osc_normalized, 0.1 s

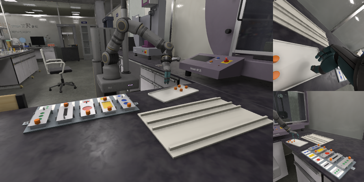R 468 242 874, 6 -4 -100, 83 -55 7, 26, tips 13 20 104, 18 59 105, 3 59 105. Base. Camera 1146 -219 1112, -87 34 -35, 37 93 -1

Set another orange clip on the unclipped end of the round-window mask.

[-0.039, 0.112, -0.026, 0.007, 0.001, 0.017, 0.34, 0.000, 0.000, 0.000, 0.000, 0.000, 0.000, 0.000, 0.000, 0.000, 0.000, 0.000, 0.000]
